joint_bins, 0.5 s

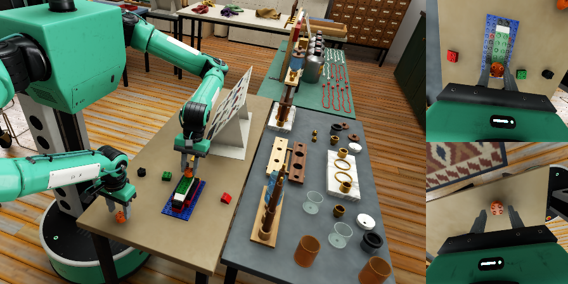R joints 87 55 -124 130 63 -64 -7, 381 -248 760, 0 0 -100, -100 3 0, 50. L joints 68 20 -84 101 -109 81 -5, 518 -36 823, 1 -19 -98, -99 -10 1, 30. Torso joints 604. Base. Camera 824 -684 1475, -27 76 -59, 92 38 8

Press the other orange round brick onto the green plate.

119 124 127 121 120 132 132 115 127 127 126 127 123 127 131 0 128 128 128 128
